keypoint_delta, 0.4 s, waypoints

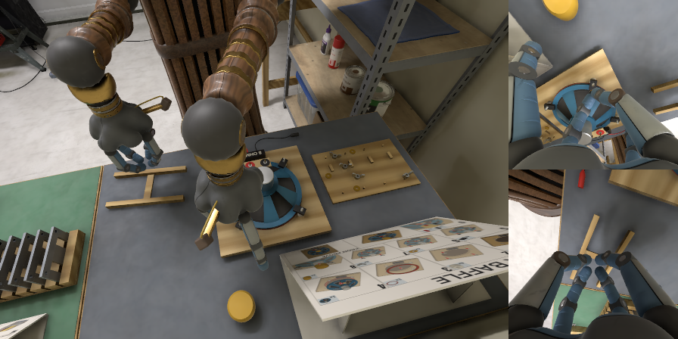R -313 518 387, 0 100 0, -30 0 -95, 17, tips 0 -18 179, 18 0 179, 0 18 178, -18 0 179. L -60 518 225, 1 100 1, -89 1 -46, 0, tips 0 8 179, 121 0 174, 0 -8 180, -121 0 175. Base. Camera 621, -3 83 56, 100 4 0

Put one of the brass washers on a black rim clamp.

R500500500t500500500i500500500m500500500r500500500 L502511502499500497499500497t500493496i500500499m500510495r499500500 B500500500
